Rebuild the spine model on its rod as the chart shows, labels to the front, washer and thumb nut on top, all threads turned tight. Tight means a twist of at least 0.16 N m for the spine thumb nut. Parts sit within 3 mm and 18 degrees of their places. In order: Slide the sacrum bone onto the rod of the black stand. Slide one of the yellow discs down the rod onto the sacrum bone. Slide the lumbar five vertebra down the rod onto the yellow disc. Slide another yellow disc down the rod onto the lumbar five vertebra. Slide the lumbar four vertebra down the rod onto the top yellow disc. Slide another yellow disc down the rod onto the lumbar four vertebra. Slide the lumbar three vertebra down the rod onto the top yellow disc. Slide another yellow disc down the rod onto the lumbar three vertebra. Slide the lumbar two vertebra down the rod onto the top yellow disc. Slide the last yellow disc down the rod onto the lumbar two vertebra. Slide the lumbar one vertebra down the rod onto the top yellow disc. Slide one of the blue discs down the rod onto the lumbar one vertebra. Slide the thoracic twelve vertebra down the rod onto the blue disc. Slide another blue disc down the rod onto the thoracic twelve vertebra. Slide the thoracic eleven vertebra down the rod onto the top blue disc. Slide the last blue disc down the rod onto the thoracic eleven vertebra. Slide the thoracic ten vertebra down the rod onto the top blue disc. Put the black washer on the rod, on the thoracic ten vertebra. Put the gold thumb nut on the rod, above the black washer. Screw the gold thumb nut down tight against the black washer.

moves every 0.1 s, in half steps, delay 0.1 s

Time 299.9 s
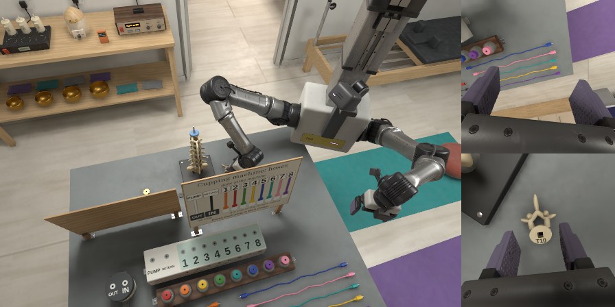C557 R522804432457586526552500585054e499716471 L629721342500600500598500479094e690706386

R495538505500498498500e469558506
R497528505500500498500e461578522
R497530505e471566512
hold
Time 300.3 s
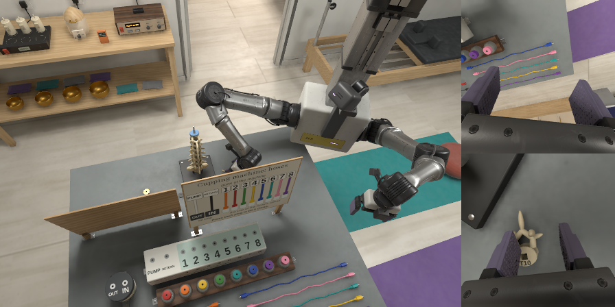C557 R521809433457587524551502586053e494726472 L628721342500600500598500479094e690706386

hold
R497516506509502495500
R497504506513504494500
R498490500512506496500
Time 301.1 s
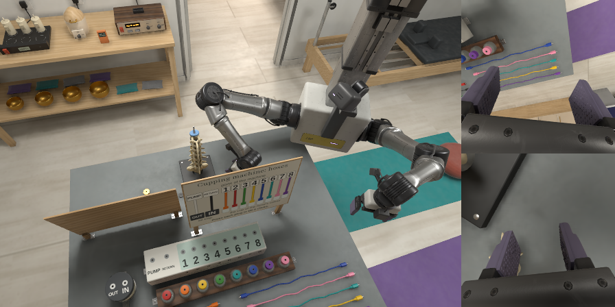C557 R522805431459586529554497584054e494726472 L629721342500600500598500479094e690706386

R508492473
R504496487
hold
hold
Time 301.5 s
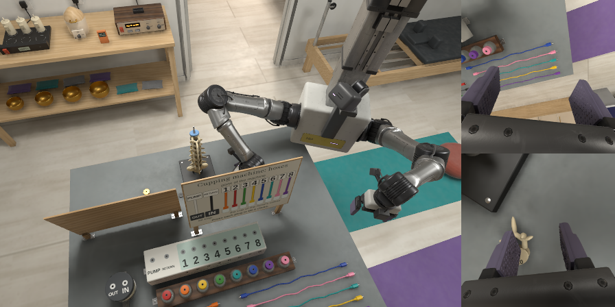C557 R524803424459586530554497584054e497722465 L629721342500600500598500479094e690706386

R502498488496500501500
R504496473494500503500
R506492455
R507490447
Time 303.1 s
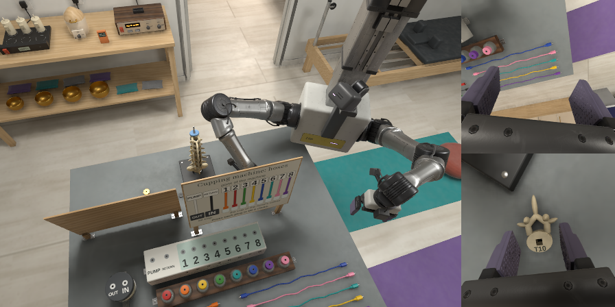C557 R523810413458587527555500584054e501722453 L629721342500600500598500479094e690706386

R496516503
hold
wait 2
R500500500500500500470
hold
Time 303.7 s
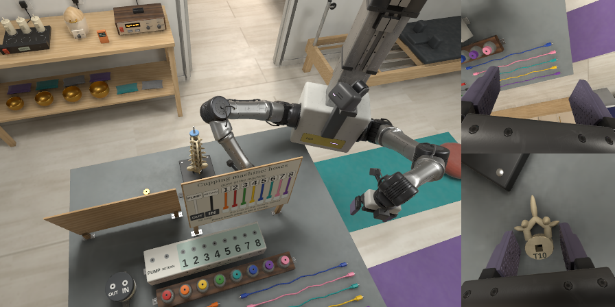C557 R522813413458587527555500584054e500724452 L629721342500600500598500479094e690706386

hold
hold
hold
hold
hold
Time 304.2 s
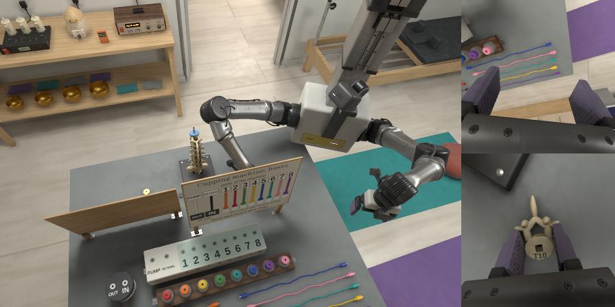C557 R522813413458587527555500584036e500724452 L629721342500600500598500479094e690706386

hold
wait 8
R500484500
R500468502
R497448506500498500500
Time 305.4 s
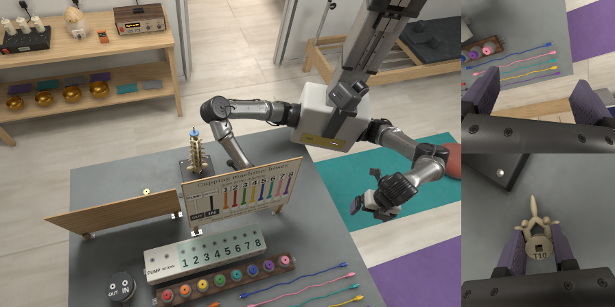C557 R522810413458587527555500584035e500723454 L629721342500600500598500479094e690706386

R491428511500494500500
R486416516500480500500
R482416519500464500500
R481420521500454500500e484500587
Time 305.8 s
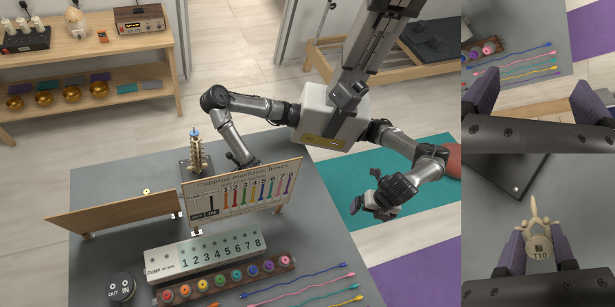C557 R520797415457587524549501587035e499718464 L629721342500600500598500479094e690706386

R479424523502450502500e480516590
R479428523502448502500
R479430523500446500500
R479430523500446500500e486538589
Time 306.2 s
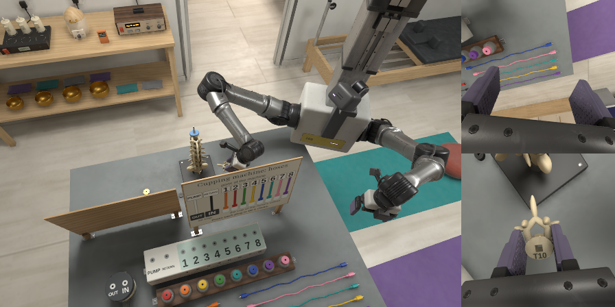C557 R516780420451587507514500599035e495721484 L629721342500600500598500479094e690706386

R479430525500446502500e491542580
R479430525500448502500e483570565
R481432523500448500500
R481432523500448500500
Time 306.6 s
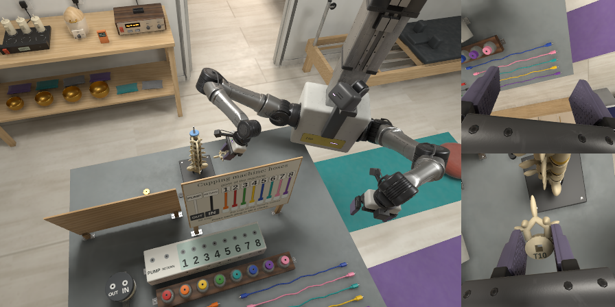C557 R512764426452587486473501596035e492734502 L629721342500600500598500479094e690706386

R481434523500450502500
R486448518500460502500e489560491
R490460514502470500500e496524501
R490464514502472500500e500506512
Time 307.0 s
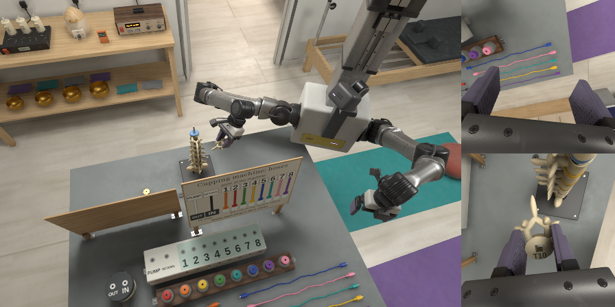C557 R508750430460587470440501580035e488753503 L629721342500600500598500479094e690706386

R488458516500468500500e509486535
R485448520500462500500e518466558
R483440523500456500500e522460560
R481434523498450500500e523464553
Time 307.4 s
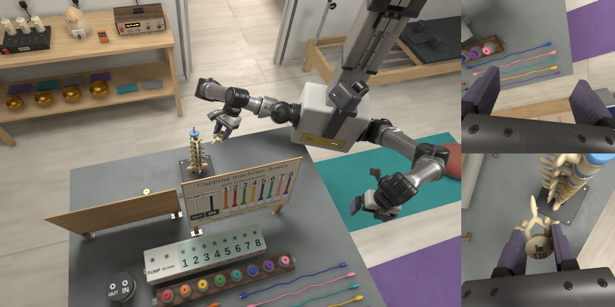C557 R506741434469587462422500563035e490750510 L629721342500600500598500479094e690706386

R474432518498448500500e522464543
R470432514498448500500e520460530
R460438503500448500500e517460518
R453446492498446500500e517452508
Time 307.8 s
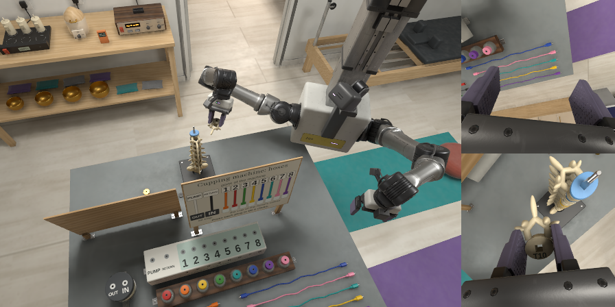C557 R500727438486587453404500529035e494741519 L629721342500600500598500479094e690706386

R447458479498448500500
R446470471498452502500
R447486465500460502500
R453496464500470502500
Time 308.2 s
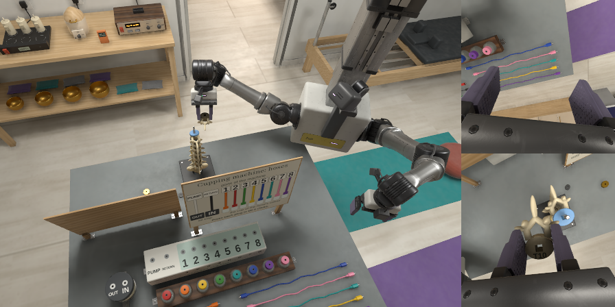C557 R489717434506587451401501490035e496733516 L629721342500600500598500479094e690706386

R464502471498482500500
R477502479498490500500
R488502487
hold
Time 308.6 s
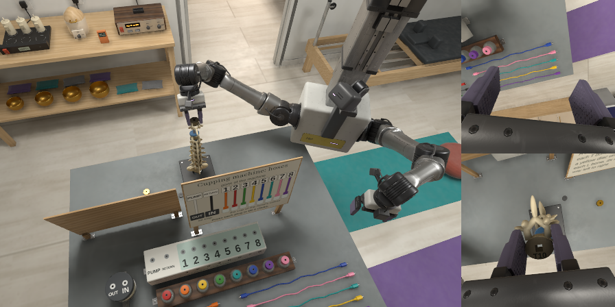C557 R481716428513587452403500474035e496728510 L629721342500600500598500479094e690706386

R500500500500500500500
hold
hold
R500506500500498500500
R500514500500496500500
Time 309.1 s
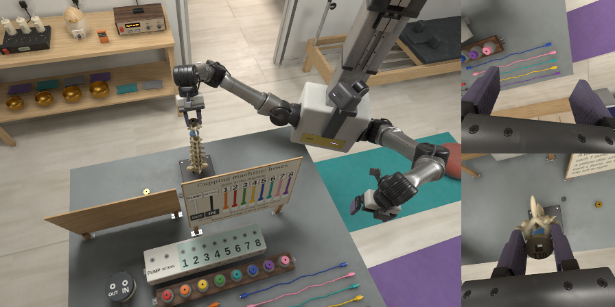C557 R481717428513587452404500473035e496727510 L629721342500600500598500479094e690706386

R502518498
R502518498500498500500
R500516500
R500512500
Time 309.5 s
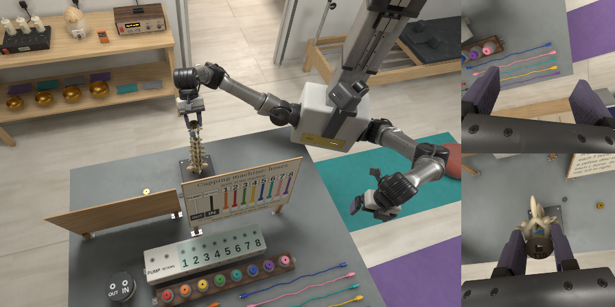C557 R481720427514587452404500471035e494731510 L629721342500600500598500479094e690706386

R500506500
hold
hold
R500512500
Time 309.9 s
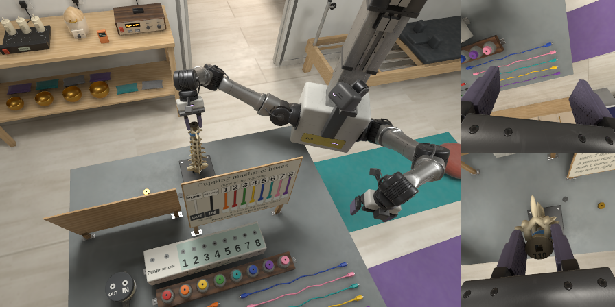C557 R481722427515587452404500471035e494733510 L629721342500600500598500479094e690706386

R500524500
R500528500
R500528500
R500524500
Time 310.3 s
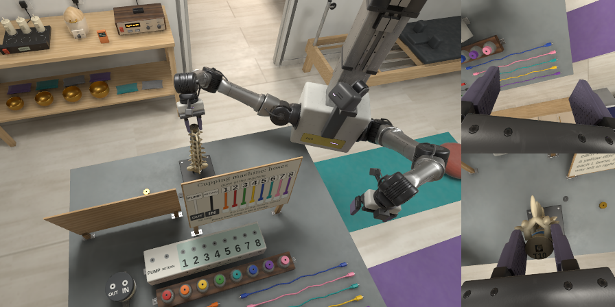C557 R481726427515587452404500471035e492738510 L629721342500600500598500479094e690706386

R500518500e496514501
R500510500e501502506
hold
hold
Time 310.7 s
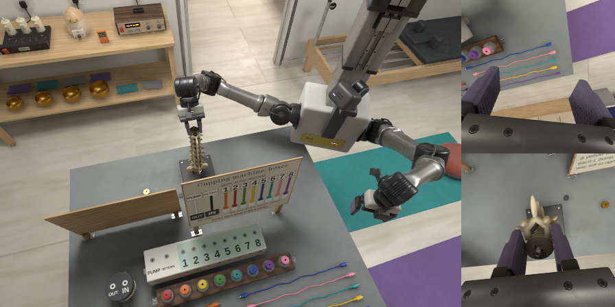C557 R481730427515587452404500471035e491742510 L629721342500600500598500479094e690706386

hold
R500500500500500500517
hold
hold
hold
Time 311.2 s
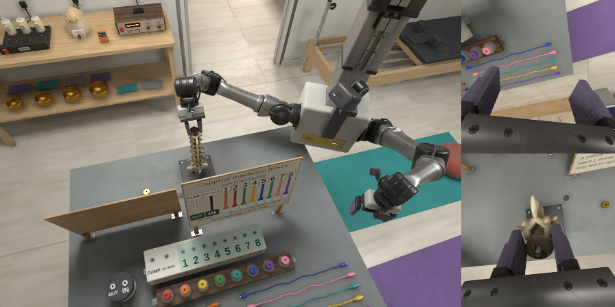C557 R481730427514587452404500471040e491742510 L629721342500600500598500479094e690706386

hold
hold
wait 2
R500492502
R499478504
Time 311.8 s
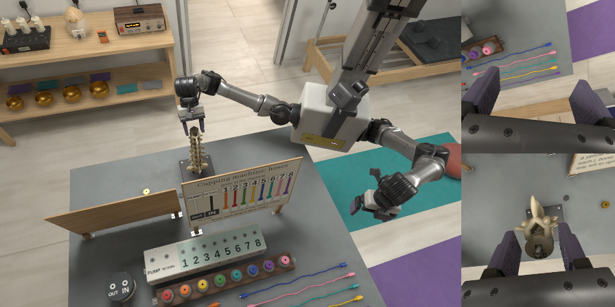C557 R481730427515587452404500471052e491742510 L629721342500600500598500479094e690706386

R492460503
R487442496
R481444480500498500500
R475460463498494500500
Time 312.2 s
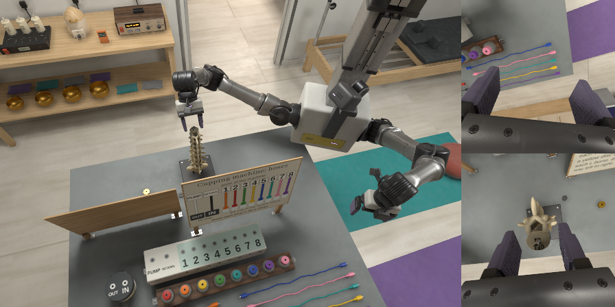C557 R479722428515587452404500471052e494731510 L629721342500600500598500479094e690706386

R467490448498488500500
R461522437496482501500
R463552434496478499500
R466574440496474499500
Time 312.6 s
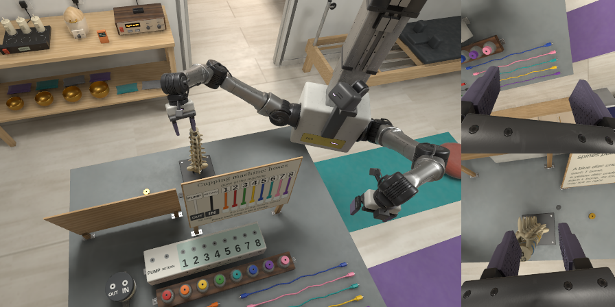C557 R472719417519586453407500463052e497721500 L629721342500600500598500479094e690706386

R469588450496472499500
R474596455495474497500
R479600463494474497500
R482604470495474497500
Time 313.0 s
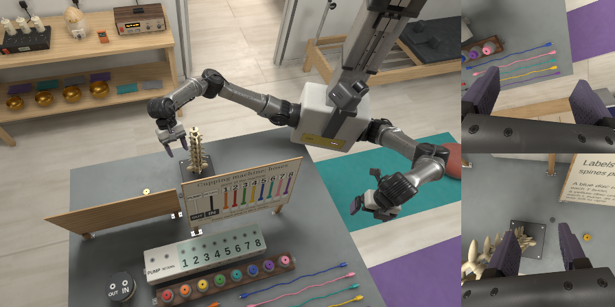C557 R466737405530584456417501445052e493726490 L629721342500600500598500479094e690706386

R487604478496476499500
R490606483496480499500
R492608489498486498500
R495610493
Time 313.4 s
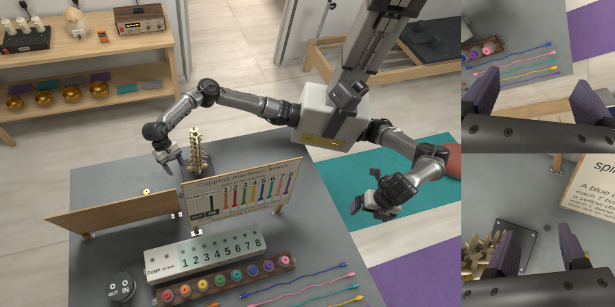C557 R463760399540582459428500430052e490734485 L629721342500600500598500479094e690706386

R497608496
R498608498
R500604500
R500594500
